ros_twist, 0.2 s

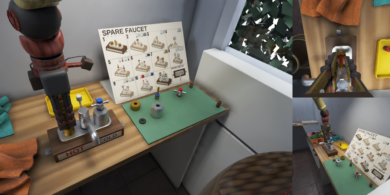R 441 385 971, 2 1 -100, 93 36 2, 18. Camera 57 256 1350, 76 -20 -62, -19 -98 9

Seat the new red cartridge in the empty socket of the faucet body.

twist: {linear: {x: 0.002, y: 0.003, z: -0.012}, angular: {x: 0.00, y: 0.03, z: 0.00}}
gripper: {position: 0.012}
